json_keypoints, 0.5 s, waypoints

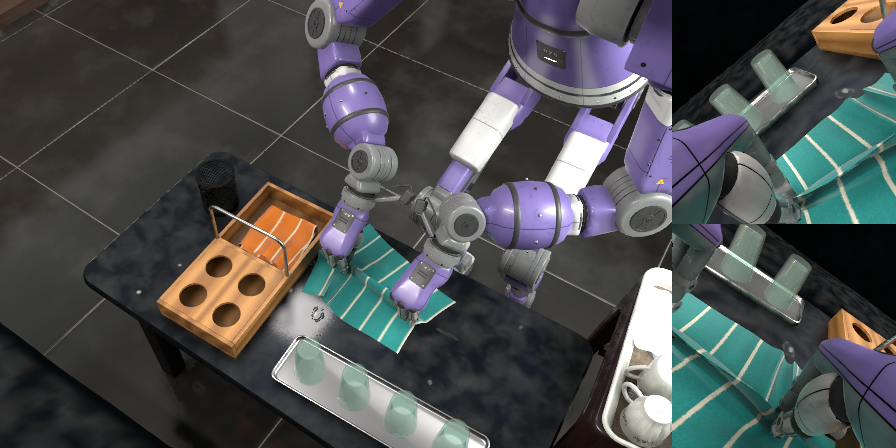R 387 -166 453, -2 0 -100, 100 0 -2, 0, tips 13 42 126, 18 55 127, 7 44 65, -10 41 58. L 407 -12 464, 0 0 -100, -100 8 0, 0, tips 15 -34 125, 17 -48 124, 7 -45 63, -10 -43 56. Base. Camera 958 252 1485, -49 -38 -79, -61 79 0
{"right": {"points": [389.6, -166.7, 573.1, 377.2, -166.1, 453.3, 397.2, -166.1, 452.9], "thumb": [13.3, 42.4, 125.5], "index": [17.5, 54.7, 126.6], "middle": [6.7, 44.0, 64.8], "ring": [-9.8, 41.4, 57.5]}, "left": {"points": [406.4, -11.4, 584.0, 396.8, -11.0, 464.0, 416.7, -12.7, 464.0], "thumb": [15.0, -33.9, 125.4], "index": [17.3, -47.7, 124.5], "middle": [6.6, -45.0, 62.6], "ring": [-9.9, -42.6, 56.2]}, "base": [0.0, 0.0, 0.000]}

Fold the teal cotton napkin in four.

{"right": {"points": [394.4, -168.9, 607.5, 381.5, -168.6, 487.8, 401.9, -168.6, 487.3], "thumb": [16.0, 61.9, 118.5], "index": [19.9, 32.7, 117.7], "middle": [6.7, 45.0, 62.8], "ring": [-9.8, 42.8, 55.3]}, "left": {"points": [406.4, -11.8, 612.0, 396.8, -11.4, 491.9, 416.8, -13.0, 492.0], "thumb": [16.7, -54.8, 118.3], "index": [20.2, -32.0, 117.5], "middle": [6.6, -44.7, 63.2], "ring": [-9.9, -42.1, 56.3]}, "base": [0.1, -0.1, 0.000]}
